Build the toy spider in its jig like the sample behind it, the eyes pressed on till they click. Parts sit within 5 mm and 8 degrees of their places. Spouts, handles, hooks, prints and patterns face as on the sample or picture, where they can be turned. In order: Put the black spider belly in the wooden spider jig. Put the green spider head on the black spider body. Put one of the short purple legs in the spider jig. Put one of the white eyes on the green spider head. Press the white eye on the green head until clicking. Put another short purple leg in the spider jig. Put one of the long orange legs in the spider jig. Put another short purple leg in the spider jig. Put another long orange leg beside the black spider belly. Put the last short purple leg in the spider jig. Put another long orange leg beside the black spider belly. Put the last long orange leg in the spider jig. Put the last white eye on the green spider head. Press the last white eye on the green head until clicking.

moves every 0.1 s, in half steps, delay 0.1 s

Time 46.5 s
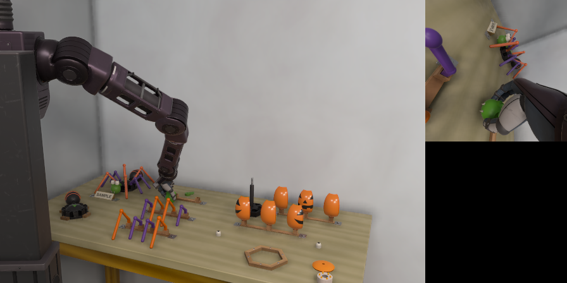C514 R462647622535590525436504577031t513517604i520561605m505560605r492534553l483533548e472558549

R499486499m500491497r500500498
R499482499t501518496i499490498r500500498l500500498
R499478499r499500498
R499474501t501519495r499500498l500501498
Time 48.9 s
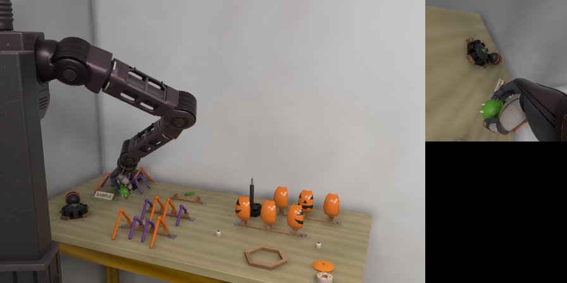C514 R423633599522591535413503549031t513517604i520560605m505560605r492536547l482535543e479552544

R402500445499476501500
R403502447499476501500
R406502446499476501500
R415506451499476501500
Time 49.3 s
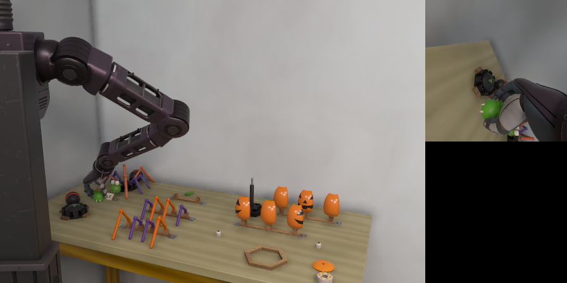C514 R403633588515592537406502533031t513517604i520560605m505560605r492536547l482535543e474558545

R425514458496476502500
R449524471497476500500
R468530482499478501500
R484530491499482501500
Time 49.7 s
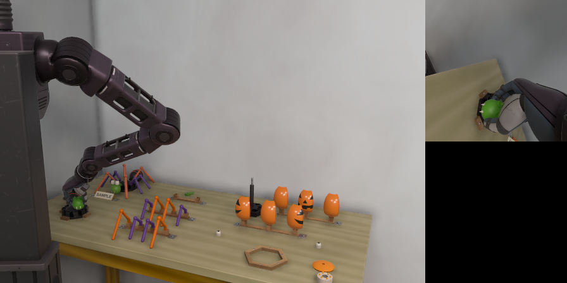C514 R389637580508592538401502516031t513517604i520560605m505560605r492536547l482535543e467564549

R494524498499488501500
R499514499
R499506499500498500500
hold
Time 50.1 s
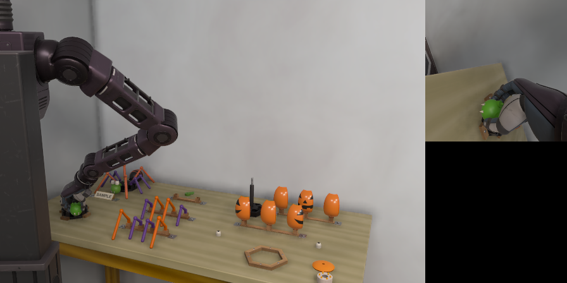C514 R388641579504593538400501509031t513517604i520560605m505560605r492536547l482535543e465566550

hold
R499502499500498497500
R499506499
R497508500500498497500
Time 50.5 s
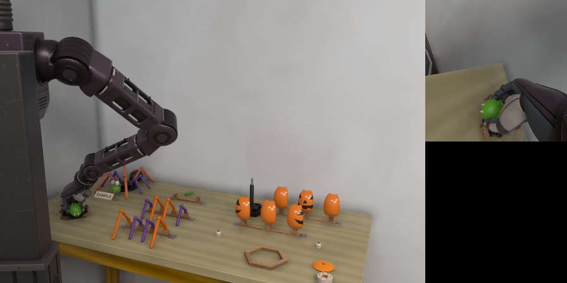C514 R388642579505592538400502508031t513517604i520560605m505560605r492536547l482535543e465566550

R499508499
R500506500
R499506499499500499500t502523493m500489497
R497504500490500496500e490488526
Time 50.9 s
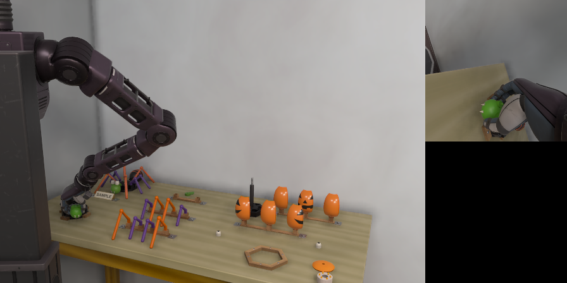C514 R388643579505592538400503507031t513517604i520560605m505560605r492536547l482535543e464566551

R496504502483500493500
R497504503477500490500
R499504504478500491500
R500502500487500494500
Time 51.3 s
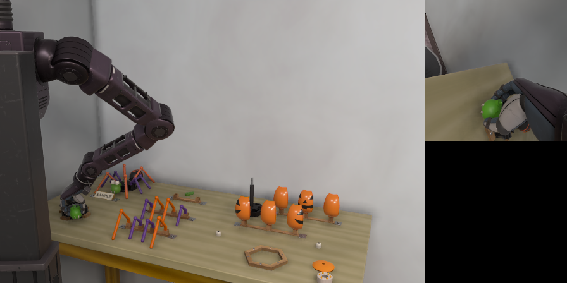C514 R388644579510596526401509506030t512517604i520560605m505560605r492536547l482535543e461563558

hold
R500502497
hold
Rt502517496i499491498m500492498
Rt501506499i500497499m500497499
Rt500499500i500501500m500501500
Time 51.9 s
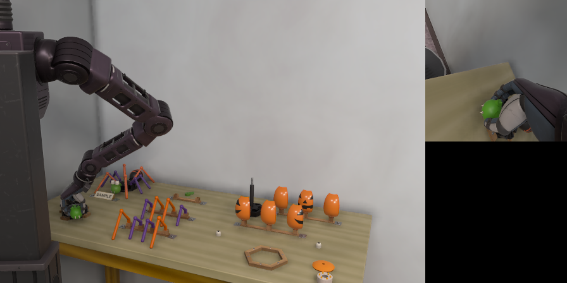C514 R388644580512597523401510506030t512517604i520560605m505560605r492536547l482535543e460561561

Rt500497500i500503500m500503500
Rt500495500i500505500m500505500
Rt501490500i500510500m500510500r500500503l501498502
Rt501493500i500507500r500499503l501498503
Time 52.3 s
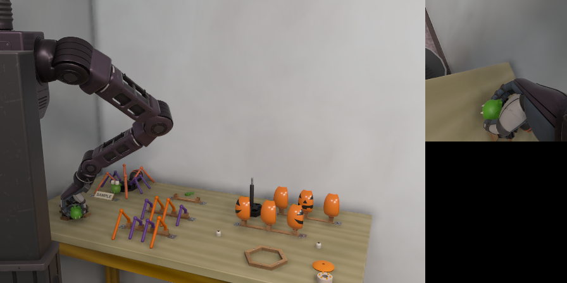C514 R388645579512597523401511506037t512514604i520564605m505564605r492536547l482535543e460561561

Rm500504500r500498506l500499505
Rr500499503l500499504
hold
R497498500499502501500m501500500r500500502
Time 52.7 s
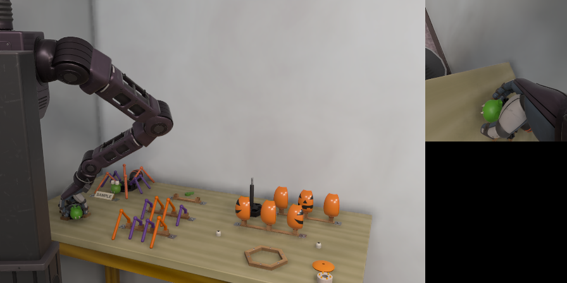C514 R388645579512597523401511506051t513507604i520571605m505571605r492534552l482533548e460561561

R497492500496514504500t500501500l500500501
R499486499494526510500l500500501
R500482497492532512500r500500502l500500501
R500482497491534513500
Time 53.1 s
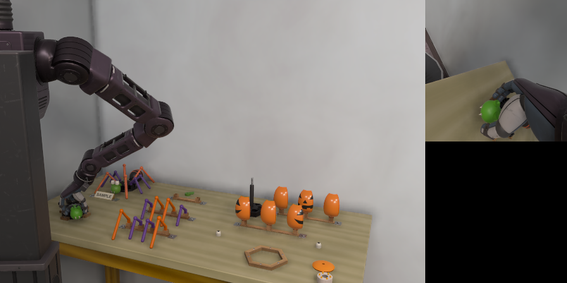C514 R388643579510598519401507515050t513508604i520571605m506571605r492534554l482533549e461562559

R499484499489534512500
R501486501489534509500
R502486504489534509500
R503488505489534509500
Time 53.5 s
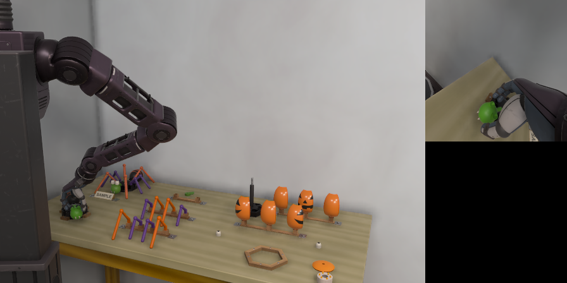C514 R388640579506599510408501538050t513508604i520571605m506571605r492534555l482532550e464564552

R507494507491534508500
R509500505489532506500
R504502504493520505500
hold
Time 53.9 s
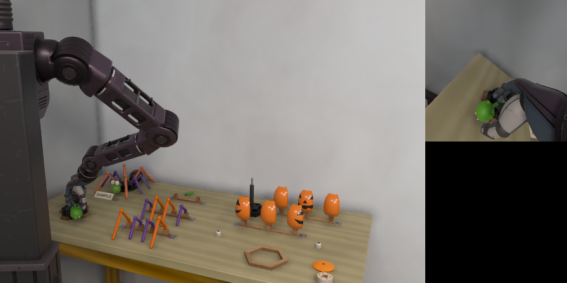C514 R390638580501600501419500559050t513508604i520571605m506571605r492534555l482532550e466566548

hold
hold
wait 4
R497504500
R499506499
